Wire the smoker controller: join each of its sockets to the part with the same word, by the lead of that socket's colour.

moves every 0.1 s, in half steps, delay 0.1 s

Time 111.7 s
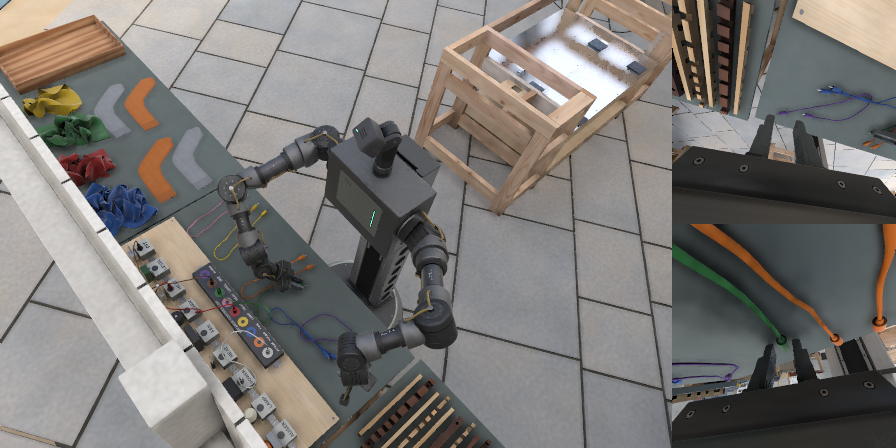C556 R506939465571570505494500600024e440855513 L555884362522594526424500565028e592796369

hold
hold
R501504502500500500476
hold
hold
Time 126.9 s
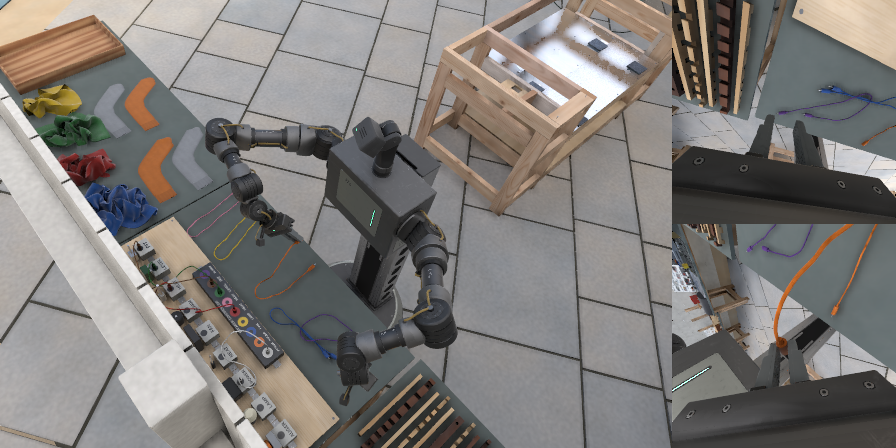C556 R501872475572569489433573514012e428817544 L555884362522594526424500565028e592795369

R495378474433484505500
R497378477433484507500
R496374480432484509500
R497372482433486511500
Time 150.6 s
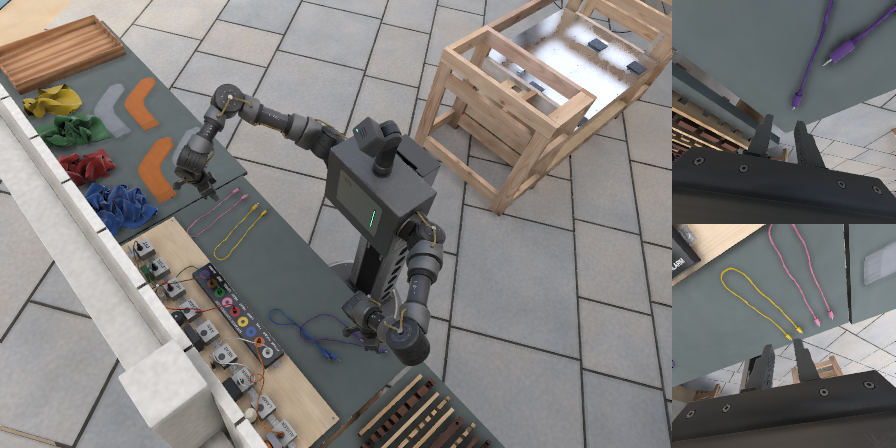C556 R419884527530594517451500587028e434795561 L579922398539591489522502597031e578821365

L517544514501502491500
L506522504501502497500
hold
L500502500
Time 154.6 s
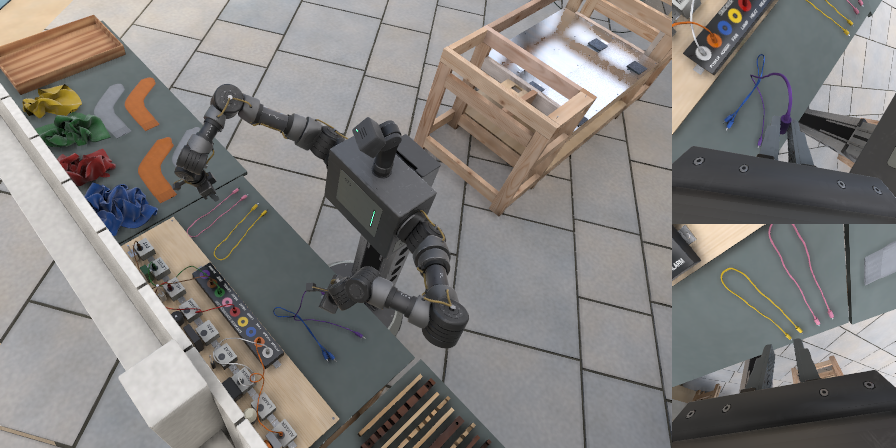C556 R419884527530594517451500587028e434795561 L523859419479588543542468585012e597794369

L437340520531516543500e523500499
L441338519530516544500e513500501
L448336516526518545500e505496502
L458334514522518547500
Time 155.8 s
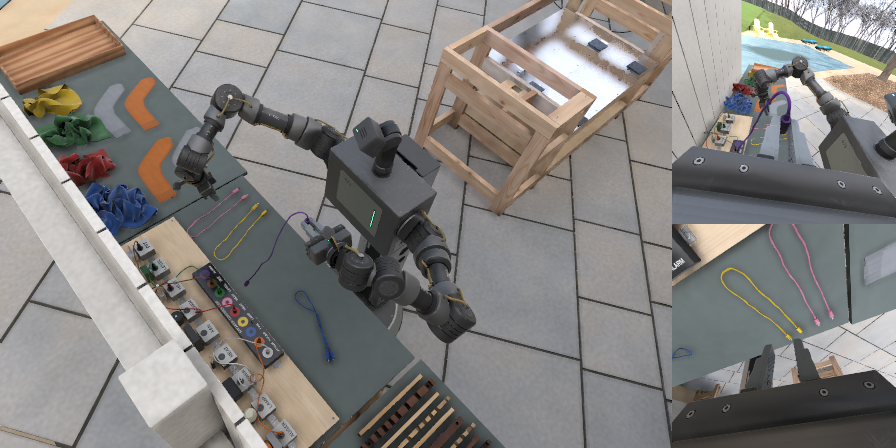C556 R419884527530594517451500587028e434795561 L504768426445527579582499557012e600790371

L499480498
hold
L500500500
hold
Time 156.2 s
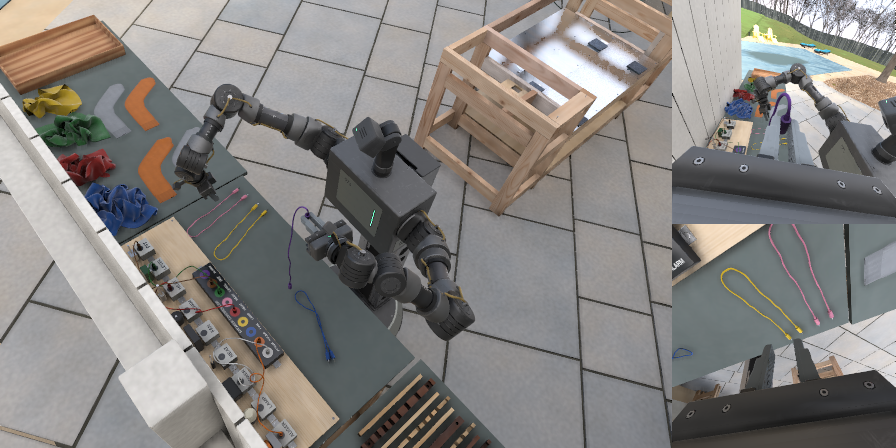C556 R419884527530594517451500587028e434795561 L504764426445526580582500557012e599788372

hold
hold
L494514518e502500499
L490528537
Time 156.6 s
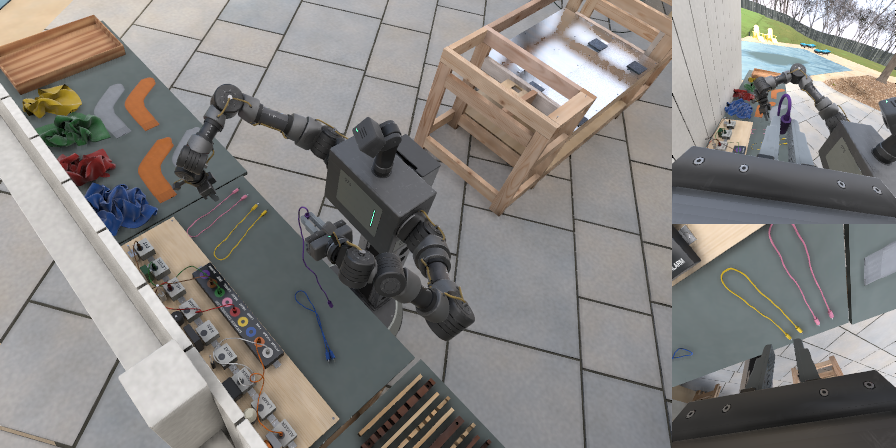C556 R419884527530594517451500587028e434795561 L504764426445526580582500557012e599788372

L483548562
L477564579
L473584590
L469600591500498500500
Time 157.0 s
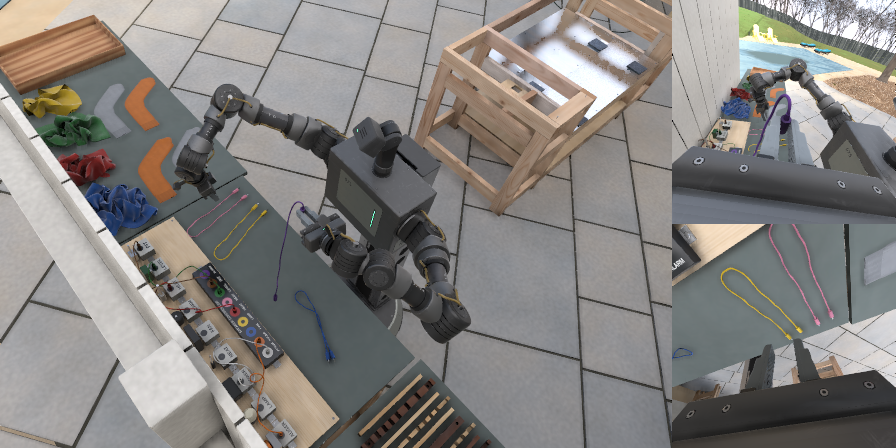C556 R419884527530594517451500587028e434795561 L500774439445526579582500557012e597790371

L468616579499492498500
L469626559498486496500e467528494
L468636531498482496500e475534491
L465640509498480496500
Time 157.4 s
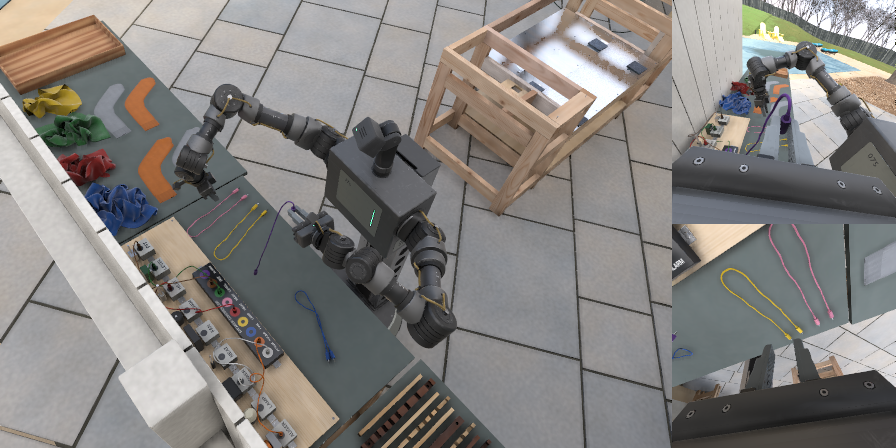C556 R419884527530594517451500587028e434795561 L493798453441527576579499562012e589796369

L454636489498478494500
L441632479498476494500
L424626474496474495500e445550499
L412618472496474495500
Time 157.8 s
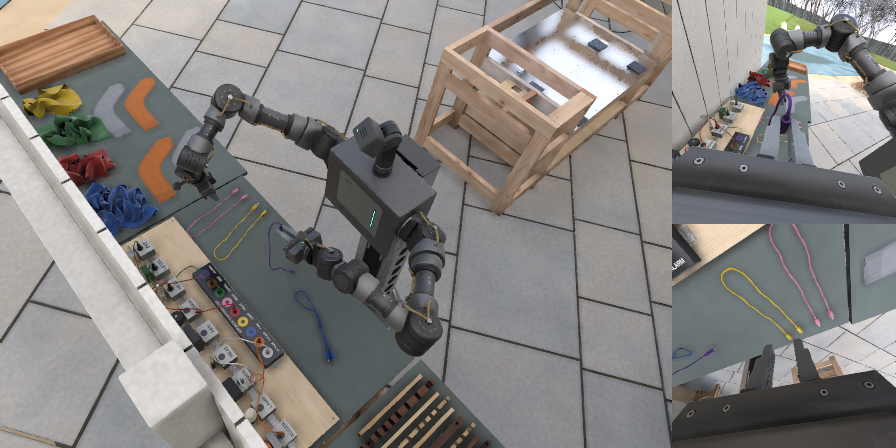C556 R419884527530594517451500587028e434795561 L484824451431530566568498573012e583806367

L402606470496474495500
L393602468497472493500
L389596465497472493500
L387592464498470494500e421544529
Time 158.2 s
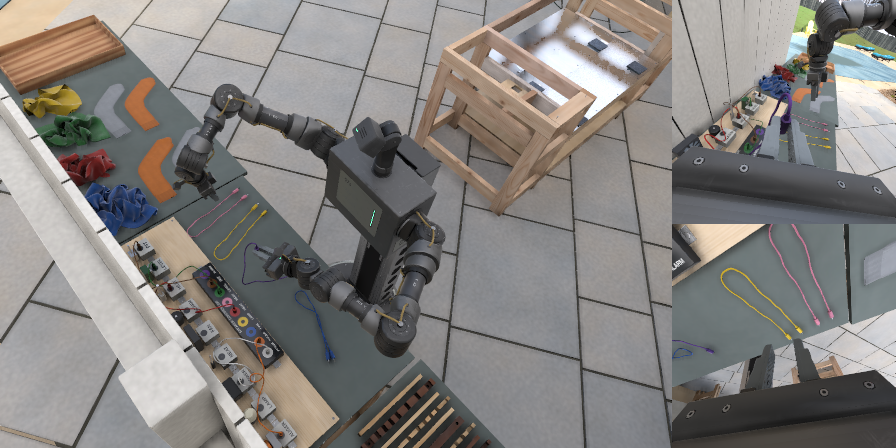C556 R419884527530594517451500587028e434795561 L464846445422535552554497584012e569817369

L385590464496470495500
L385590464496470495500
L385590464496472495500
L387590464498472494500
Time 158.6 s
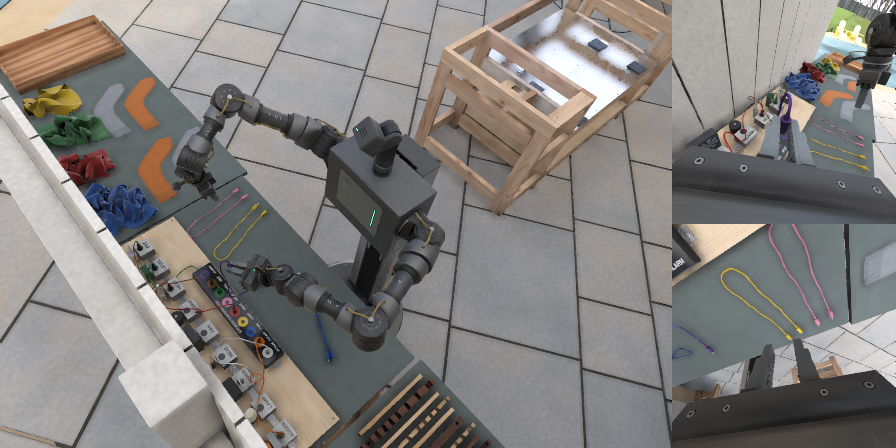C556 R419884527530594517451500587028e433795561 L441864439415539535537498593012e553826376

L389590465498474494500
L389592465496474495500
L394598467497474497500
L402604470497476497500
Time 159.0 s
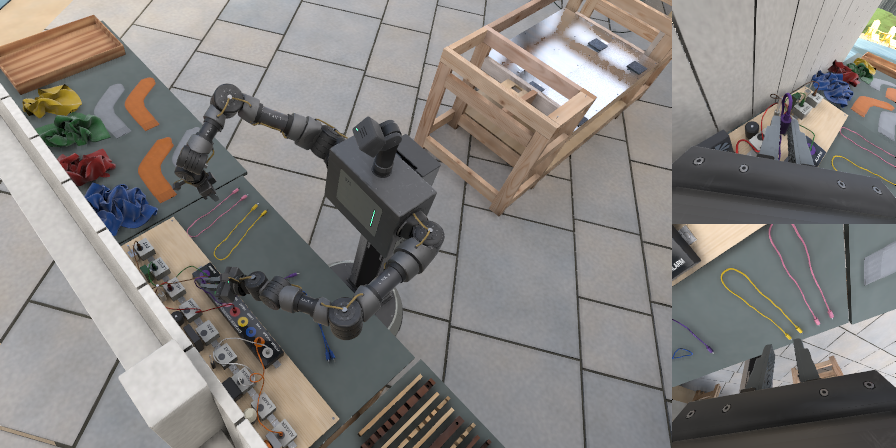C556 R419884527530594517451500587028e433795561 L420883432412543520521499598012e538837388

L415614473498478496500
L430618478498482496500
L452608486499488498500
L473588492498494501500
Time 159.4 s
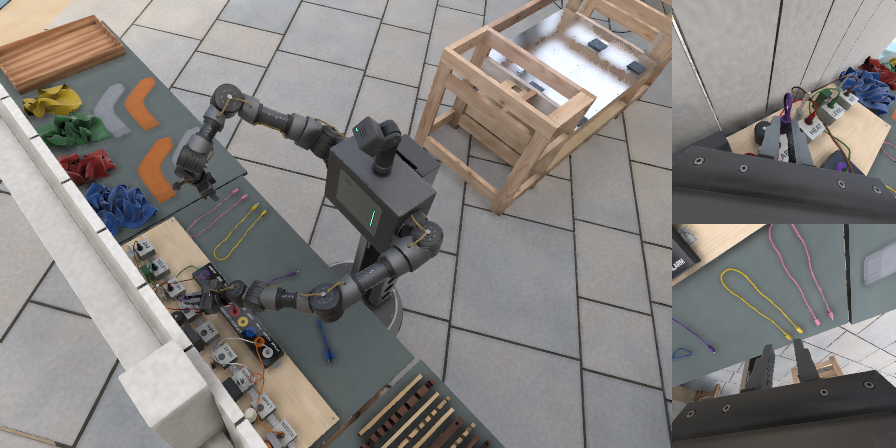C556 R419884527530594517451500587028e433795561 L404906428411546507508499600012e525852407

L488560497
L495534498
L497512499
L499504498
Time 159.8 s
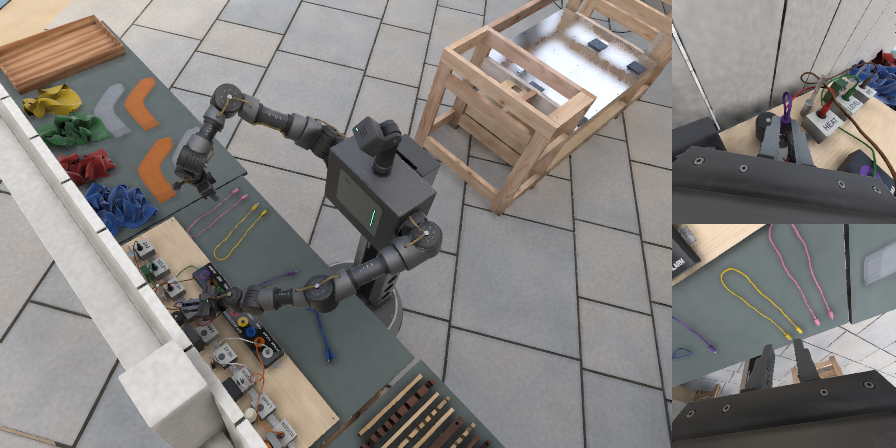C556 R419884527530594517451500587028e433795561 L401917427411545506506500600012e522862418

hold
hold
hold
L501508506
L500516511501498502500
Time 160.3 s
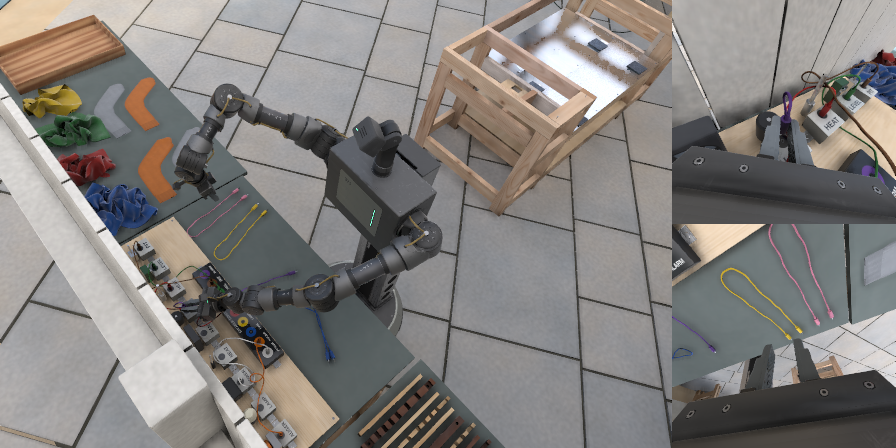C556 R419884527530594517451500587028e433795561 L401917427411545506506500600012e521862419

L500520511
L500518504
L501516502
L500512500
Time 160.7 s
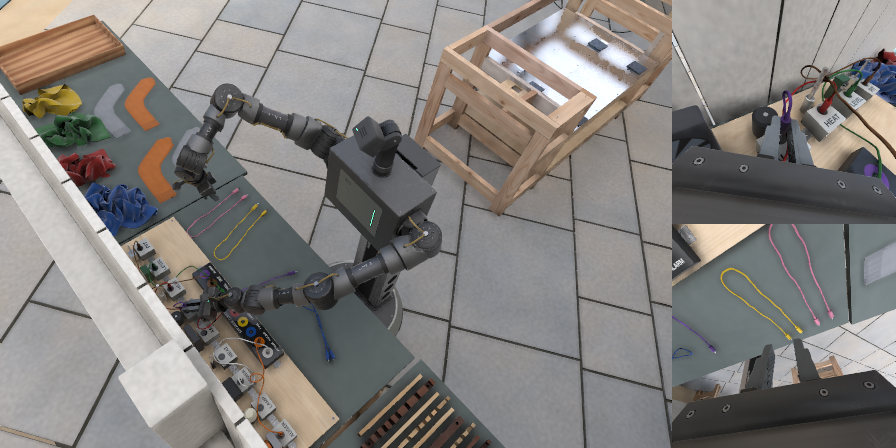C556 R419884527530594517451500587028e433795561 L401921429411545505506500600012e521865422

L500510500
L500510500
L501512502
L500514500
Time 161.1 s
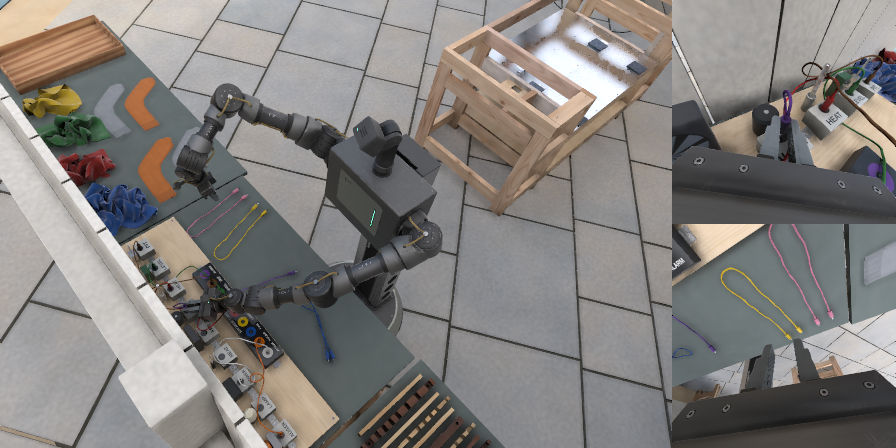C556 R419884527530594517451500587028e433795561 L401923429411544505506500600012e521866425

hold
hold
hold
L502516499
L502524499500500496500
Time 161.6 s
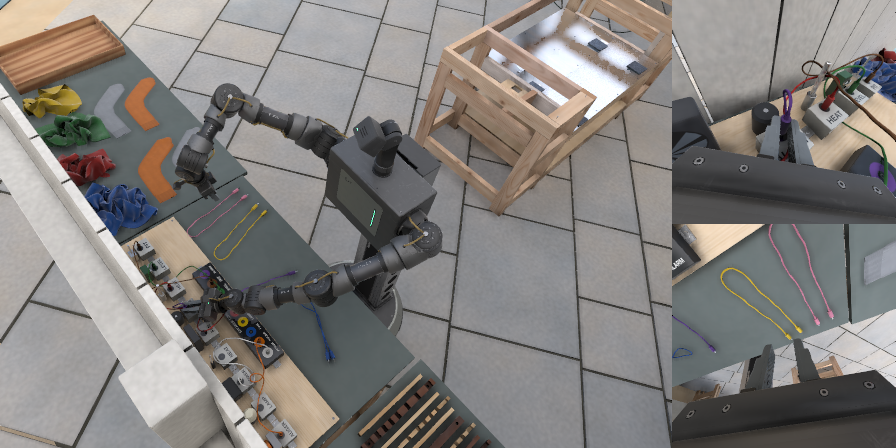C556 R419884527530594517451500587028e433795561 L401923429410544505506500600012e521867426

L501530497e493512534
L502532499499500494500e491514541
L502536499e492516547
L502538499e493514549
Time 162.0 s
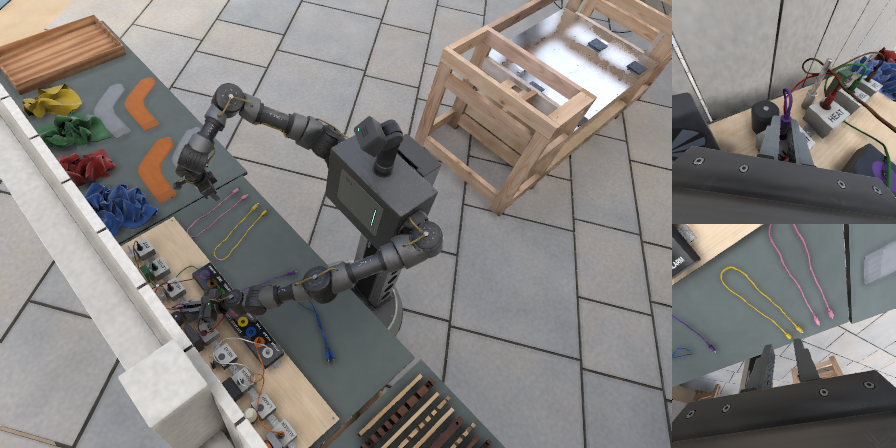C556 R420884527529594517451500587028e433795561 L401925429410544506506500600012e520869430

Le494510533
Le497506519
L501520497
L501508497500500496500e509494455
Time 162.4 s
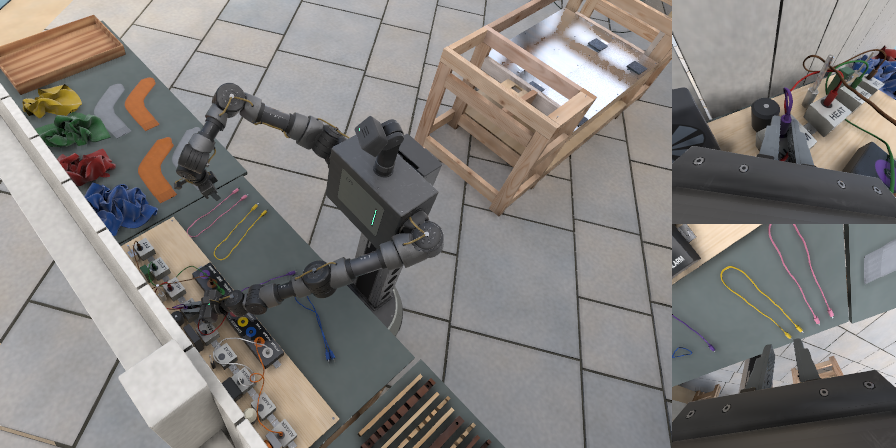C556 R420883527529594517451500587028e433795561 L401926429410544506506500600012e519870435

L501502497501500497500
L499498498
hold
hold
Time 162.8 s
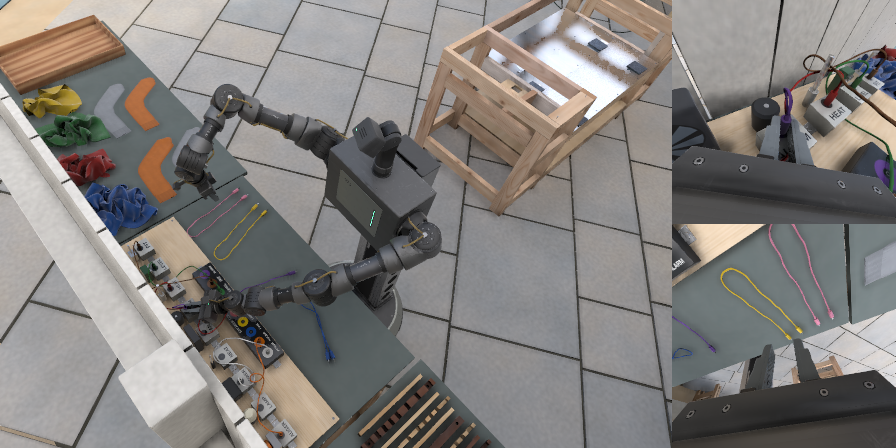C556 R419884527530594517451500587028e434795561 L401926429411545506506499600012e521869427

hold
hold
hold
hold
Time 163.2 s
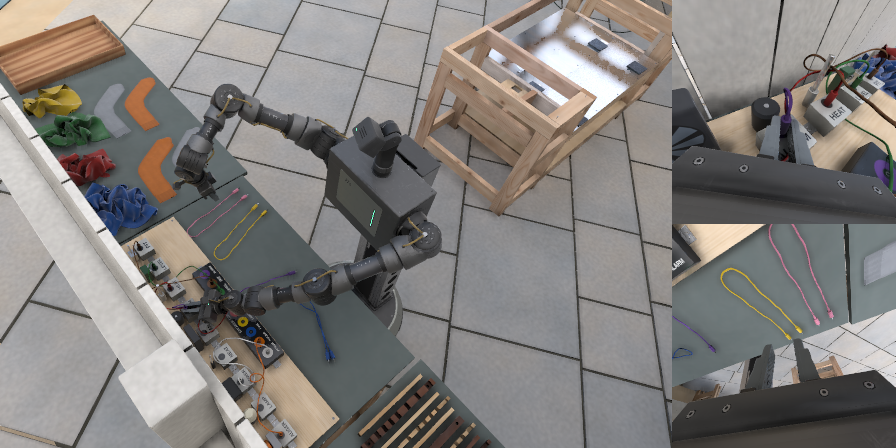C556 R419884527530594517451500587028e434795561 L401926429411545506506499600012e520868428

L500496500
hold
hold
hold
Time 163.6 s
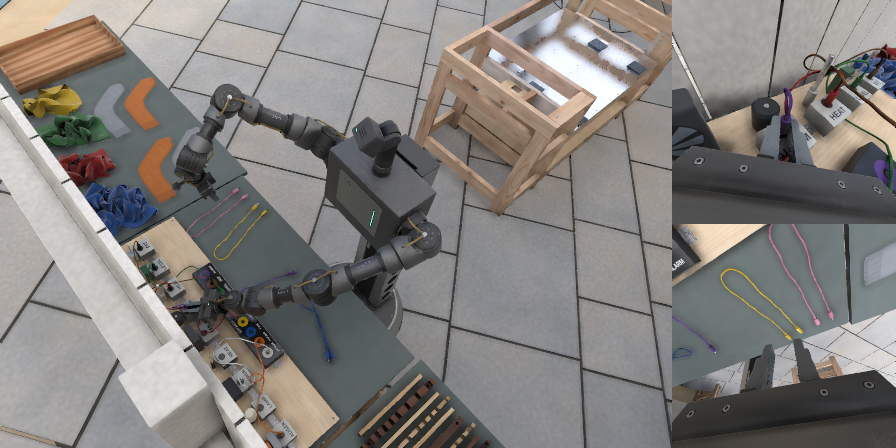C556 R419884527530594517451500587028e434795561 L401926429411545506506499600012e521868427

hold
L499496498499500503515
hold
hold
hold
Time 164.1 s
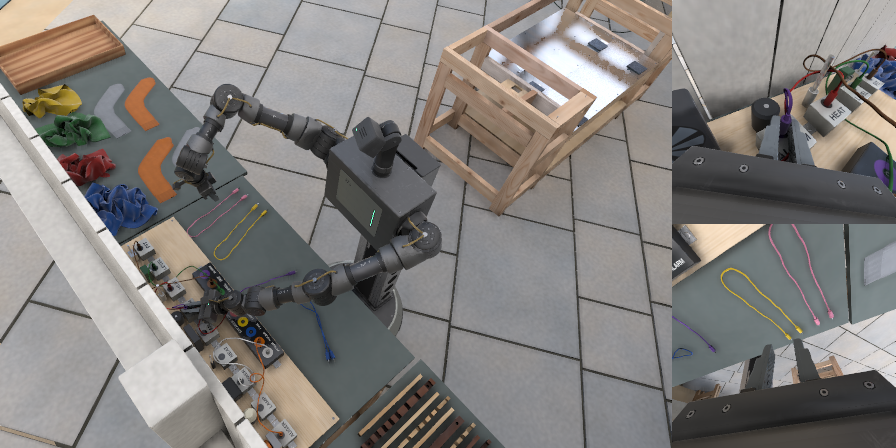C556 R419884527530594517451500587028e434795561 L401925428411545506506499600021e521869428

L503502501
hold
hold
hold
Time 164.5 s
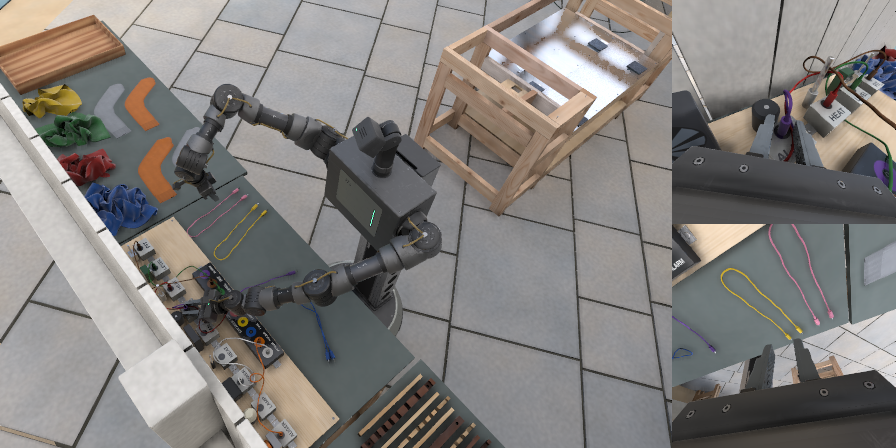C556 R419884527530594517451500587028e434795561 L401925429411545506506500600027e521868427

L517488499
R504500498500500500503 L536470498499500498500
R520506487 L555442496501508491500
R544514470501502497500 L565422498501520482500
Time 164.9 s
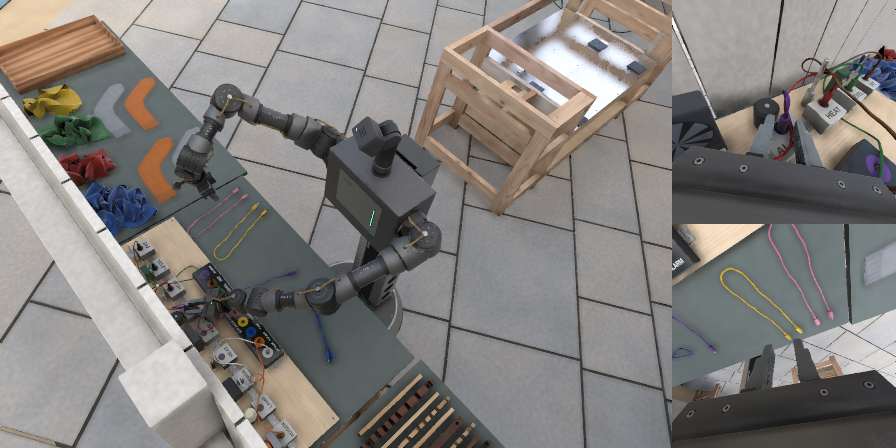C556 R419884527530594517451500587028e434795561 L405922429411546506506500600027e523866418

R570524455502502495500 L564402501501534471500
R591532444505504491500 L562398502501546461500
R608540432505504487500 L571410493502552454500
R619544423508504483500e490534435 L591430479503548451500
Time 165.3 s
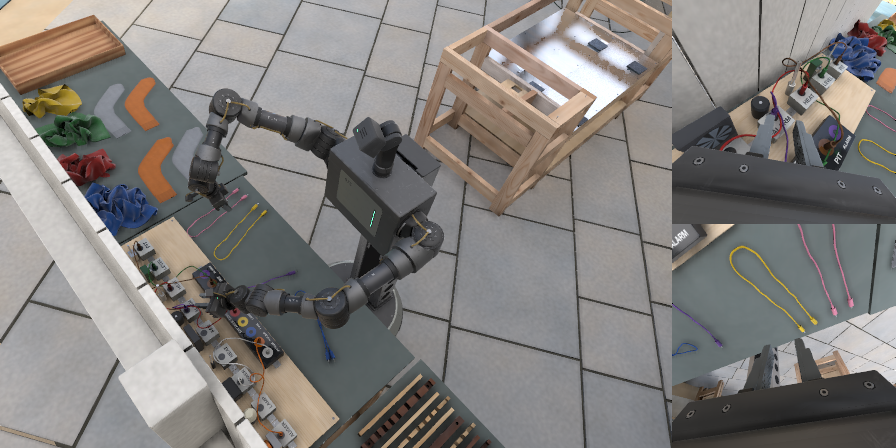C556 R434889517534592519452500588031e432798558 L417904428426562525529496596027e528846400

R628544417509506481500e491542423 L615448458506530452500
R633544415508506479500e493550418 L632458442508510453500
R634544417508506479500e495560417 L641474433506496452500
R632544417508506479500e500566413 L640482431501490452500
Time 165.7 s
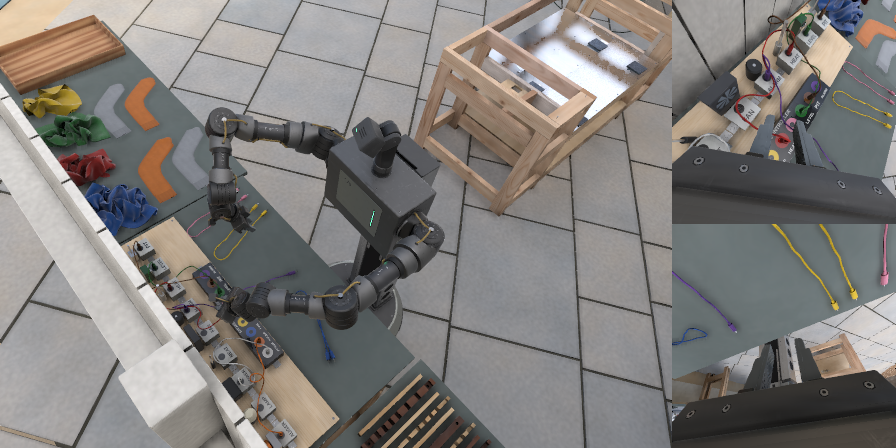C556 R459898502546586523455500589031e430806544 L440894420453580538541481589027e533828392

R627550422508508479500e509574409 L638488432497484451500
R622558424508508479500 L638490432494480450500e547440471
R615574427509506481500 L638492430492476451500
R601588435507506482500 L638490430492472451500
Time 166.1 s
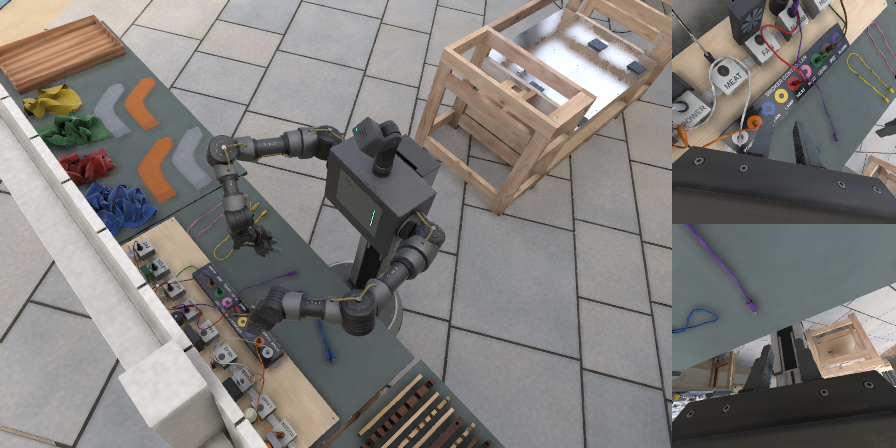C556 R483909486558577526459500591031e432820526 L467892407476592532523473594027e544816383

R572598454505504487500 L638490430491468454500
R541590474502504490500 L636488431492466456500
R515568489 L636488431492464456500e548456484
R504540498 L635486434493462457500e548446490
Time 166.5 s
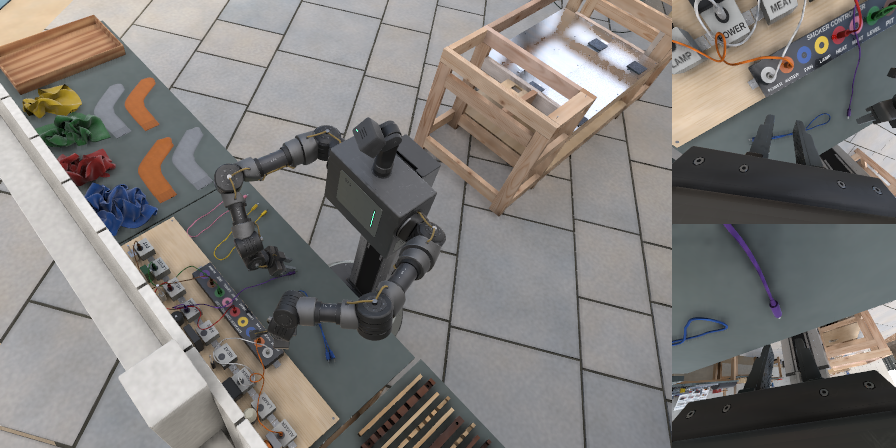C556 R496926478565571528461500592031e437839512 L493890393498597524494476597027e554809378

R500518500 L637484433493460464500e560454483
L637484435496456469500e571472474
L637486433497454473500e580472474
L633488434496452476500e580474479
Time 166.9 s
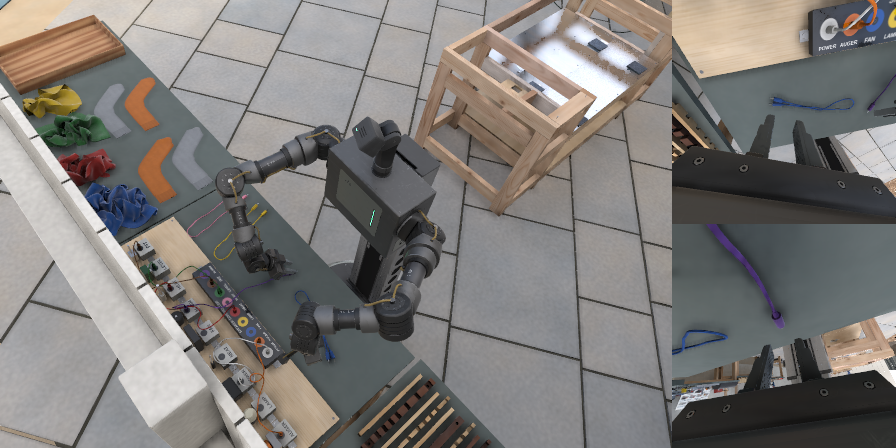C556 R496930478565571527462500592031e438843511 L519887380514596523463484591027e566801374

L629486436494450476500e585482479
L622486439495450478500e581492481
L606488448495458483500e568484491
L588492456496468486500e551482498
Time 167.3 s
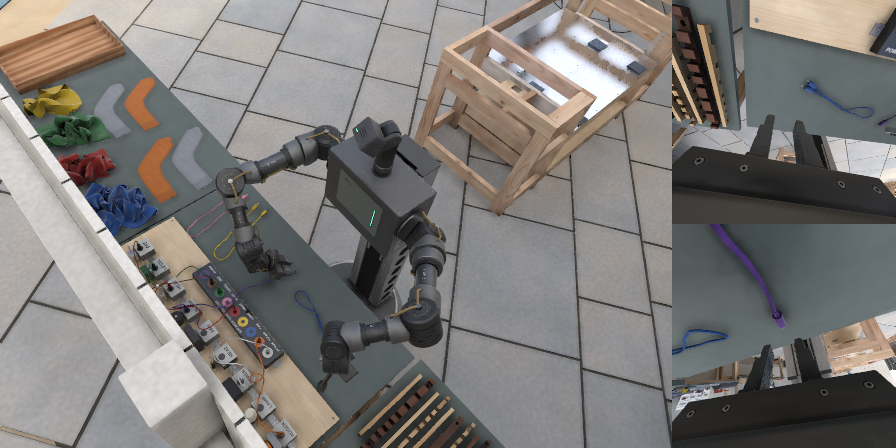C556 R496930478565571527462500592031e438843511 L544885367520595526433494574027e583797370

L559494470496480491500e532488499
R498500501 L532496484498490494500e519498498
L513498494498496496500
L504498498
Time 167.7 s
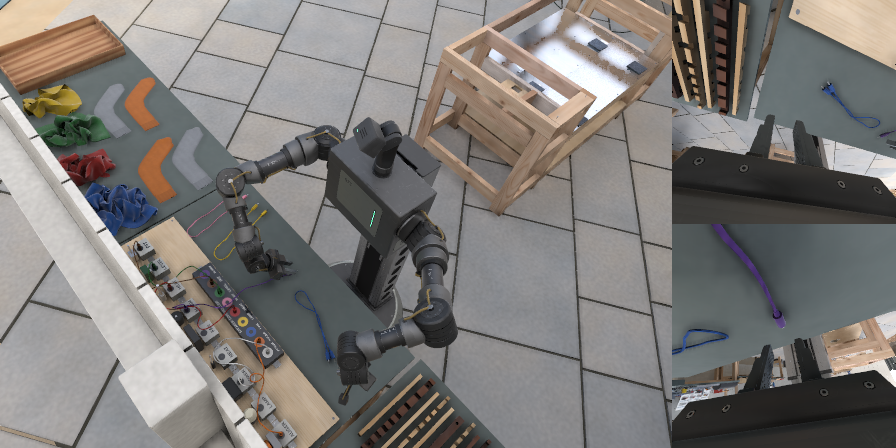C556 R496930478565571527462500592031e438843511 L555884362522594526424499565027e591795369

hold
hold
hold
R501524502500498500497
R503546501500496500494 L500500500
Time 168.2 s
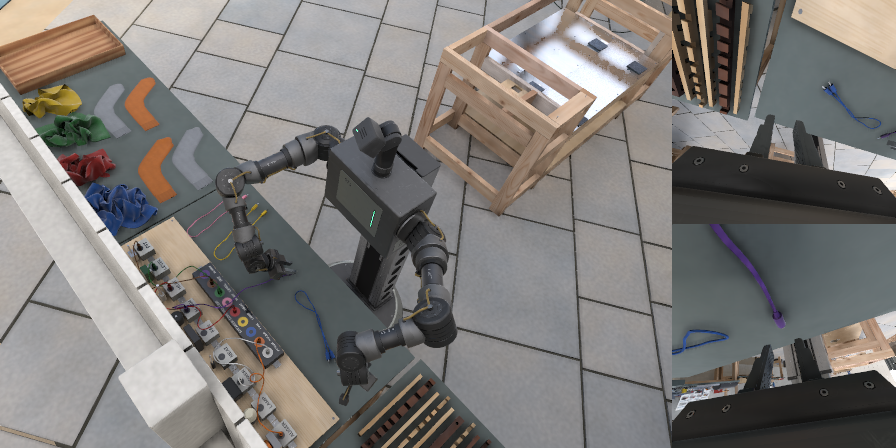C556 R496930478565571527462500592031e438843511 L555884362522594526424500565027e591795369

R503552501500496500500
R501542502
R500528500
R501518502
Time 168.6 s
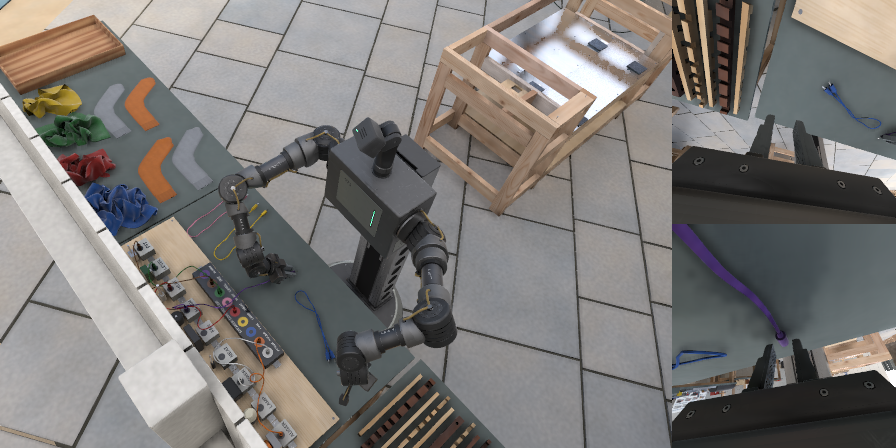C556 R496938478565571528460500592025e441848508 L555884362522594526424500565027e591795369

hold
hold
R500502500500500500476
hold
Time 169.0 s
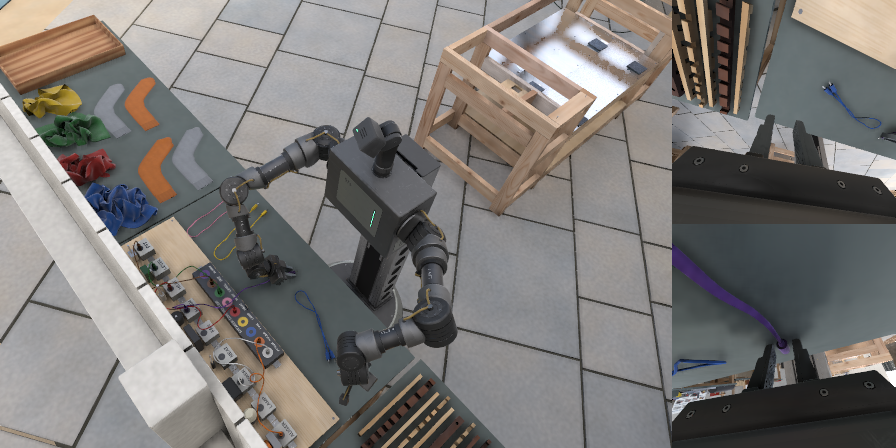C556 R497940478565571528460500592024e441849508 L555884362522594526424500565027e591795369

hold
hold
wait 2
R491478499
R481452497496498502500
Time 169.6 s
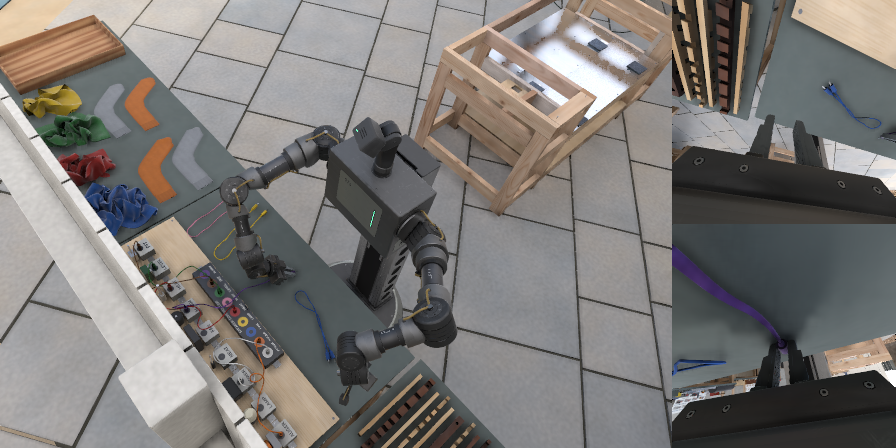C556 R496940478565571529460500591012e441849508 L555884362522594526424500565027e591795369

R467416494492494506500e479424518
R461390495488490507500e476402521
R451366493482486510500e478380531
R447354492479484511500e484368539
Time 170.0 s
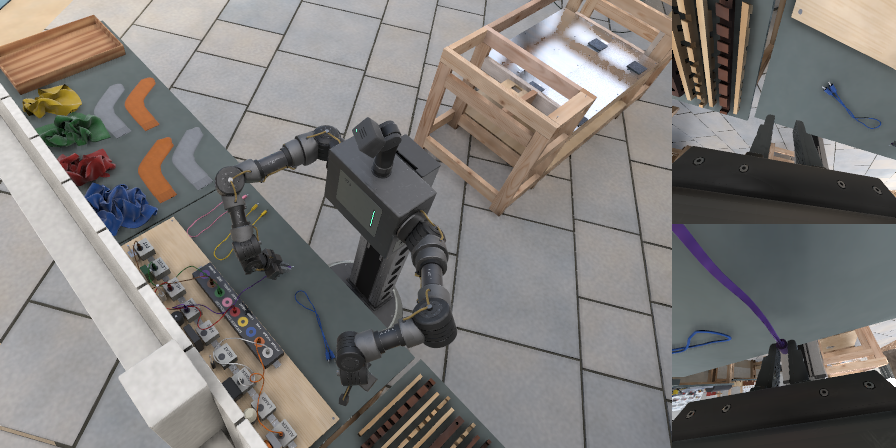C556 R491926477562574527457503590012e438837511 L555884362522594526424500565027e591795369

R441348490475480513500
R441348490473480514500
R443350489470478515500
R441350488470478515500
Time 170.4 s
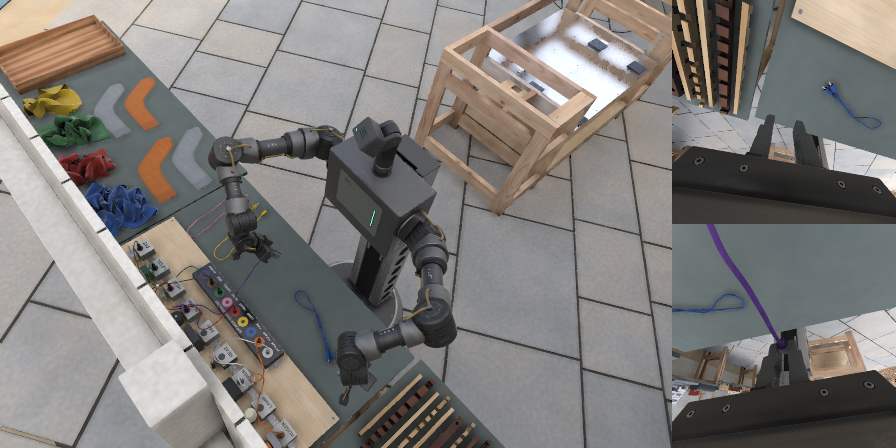C556 R480897475552583520445514583012e436811520 L555884362522594526424500565027e591795369

R436352488468476516500e530380555
R428358485468476516500e537388552
R414366482467476519500
R401378482467476519500
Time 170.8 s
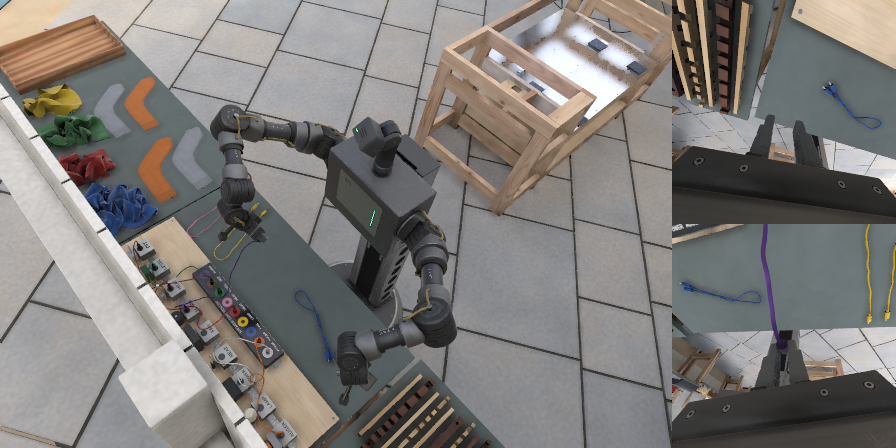C556 R467867473540591508431524568012e441787531 L555884362522594526424500565027e591795369

R386392477465476519500
R372404476465474519500
R360418473465474519500
R353432472465474519500
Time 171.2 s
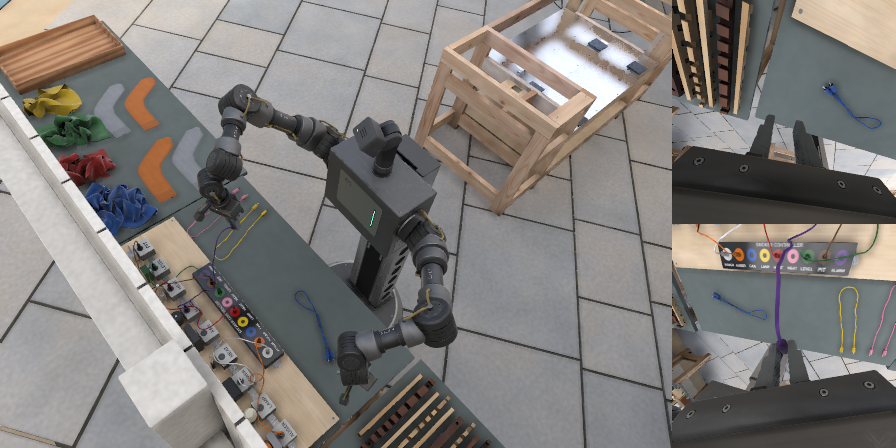C556 R445845469528596491418529549012e448774537 L555884362522594526424500565027e591795369

R346454470463476520500
R344480471463476520500
R363536474465476519500e452568490
R388590478465474519500e430594519
